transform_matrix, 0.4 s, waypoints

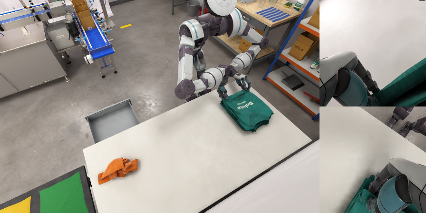R 502 -66 892, 88 -1 -47, -47 0 -88, 4, tips 22 48 152, 32 72 154, 6 72 153. L 501 155 897, 88 1 -48, -48 0 -88, 3, tips 17 -37 153, 31 -60 154, 3 -61 154. Base. Camera 1114 -943 2094, -54 23 -81, 44 89 -5
right matrix: -0.011 -0.475 0.880 0.502 -1.000 0.002 -0.012 -0.066 0.003 -0.880 -0.475 0.892; gripper: 0.004; thumb: 0.022 0.048 0.152; index: 0.032 0.072 0.154; middle: 0.006 0.072 0.153
left matrix: 0.005 -0.479 0.878 0.501 -1.000 0.002 0.007 0.155 -0.005 -0.878 -0.479 0.897; gripper: 0.003; thumb: 0.017 -0.037 0.153; index: 0.031 -0.060 0.154; middle: 0.003 -0.061 0.154
base: 0.000 0.000 0.000

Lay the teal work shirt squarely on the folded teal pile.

right matrix: -0.011 -0.401 0.916 0.497 -1.000 -0.005 -0.014 -0.067 0.010 -0.916 -0.401 0.884; gripper: 0.000; thumb: 0.026 0.081 0.137; index: 0.029 0.049 0.144; middle: 0.007 0.064 0.149
left matrix: 0.006 -0.409 0.913 0.495 -1.000 0.001 0.007 0.155 -0.004 -0.913 -0.409 0.890; gripper: 0.000; thumb: 0.026 -0.076 0.138; index: 0.028 -0.038 0.143; middle: 0.007 -0.048 0.147
